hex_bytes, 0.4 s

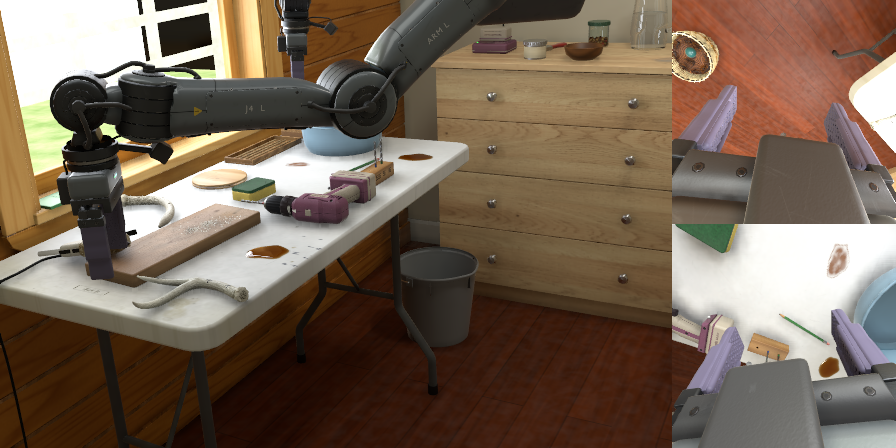R -121 377 2030, -5 100 -2, -8 1 100, 94. L -330 399 1010, 0 100 0, -7 0 100, 94. Base. Camera 1362, -2 35 94, 100 7 0

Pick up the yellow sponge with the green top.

6697D4A9C7F67ED662000800800800800800800000800800800
